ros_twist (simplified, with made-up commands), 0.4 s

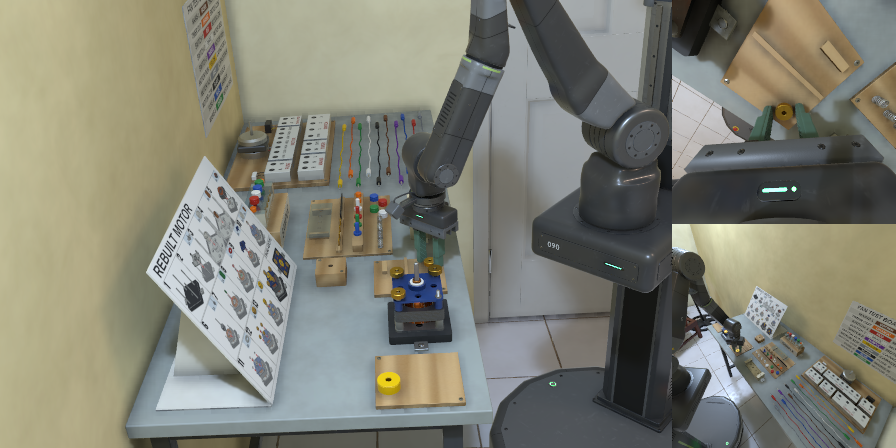R 357 -237 26, 0 0 -100, -1 -100 0, 32. Base. Camera 1355 616 826, -58 -66 -47, -71 70 -9

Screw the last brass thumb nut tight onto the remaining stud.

twist: {linear: {x: 0.000, y: 0.002, z: -0.001}, angular: {x: -0.01, y: 0.01, z: 0.02}}
gripper: {position: 0.017}
cmd_vel: {linear: {x: 0.000, y: 0.000}, angular: {z: 0.000}}
